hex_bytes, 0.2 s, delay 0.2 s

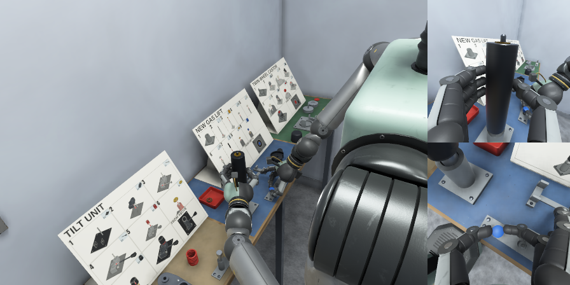R 129 804 851, -58 82 -1, -1 0 100, 16, tips 0 -19 129, 23 95 135, 0 15 130, -23 95 135. L 11 632 773, 8 0 100, 100 0 -8, 42, tips 0 31 144, 23 -28 146, 0 -29 146, -23 -28 146. Base. Camera 828, -6 54 84, 99 12 0

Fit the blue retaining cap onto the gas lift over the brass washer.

9007FC6B686681D777FCB800800800800800800800800800800800800800800800800800800C80800800800800800800800800800800800800800800800
